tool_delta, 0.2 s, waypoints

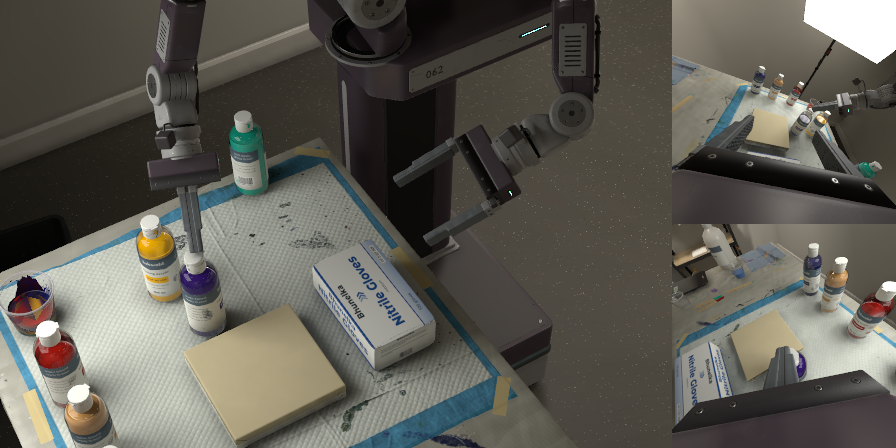R -285 1343 1198, 11 72 -68, -99 0 -16, 0. L 70 1220 1150, -87 43 -25, -37 -20 91, 100. Camera 2306, -3 74 68, 100 4 0

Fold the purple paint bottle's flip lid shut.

R493499506500500500500 L500500500500500500500
